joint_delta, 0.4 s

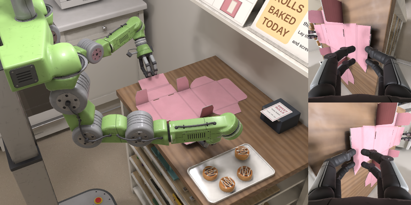R joints 24 10 63 21 92 -138 -52, 551 -243 916, 2 66 -75, 2 75 66, 11, tips 18 -16 145, 18 11 144, -18 11 144, -18 -20 146. L joints 23 17 53 25 95 -142 -50, 563 242 916, -1 -65 -76, 2 76 -65, 22, tips 19 20 147, 18 -18 147, -18 -18 147, -18 24 148. Torso joints 712. Base. Camera -59 -1092 1973, 33 69 -65, 89 -45 -3

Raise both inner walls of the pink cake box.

R499509522451579483523498t500502500i500501501m500501501r500508498 L499501528455577487523497t500496499i500500500m500500500r500486496 B500500500
